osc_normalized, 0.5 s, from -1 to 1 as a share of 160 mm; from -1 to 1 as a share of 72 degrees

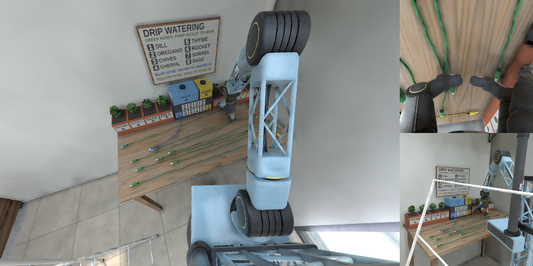R 746 -40 836, 21 -11 -97, 92 37 16, 14, tips 0 -20 158, 30 117 164, 0 17 160, -30 116 164. Base. Head -2 54. Camera 13 201 1605, 59 -2 -81, -3 -100 0

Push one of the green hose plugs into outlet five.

[-0.002, 0.001, 0.306, 0.000, 0.000, 0.000, 0.79, 0.000, 0.000, 0.000, 0.000, 0.031, -0.031, 0.000, 0.000, 0.000, 0.000, 0.038, -0.033, 0.000, 0.000, 0.000, 0.000, 0.000]
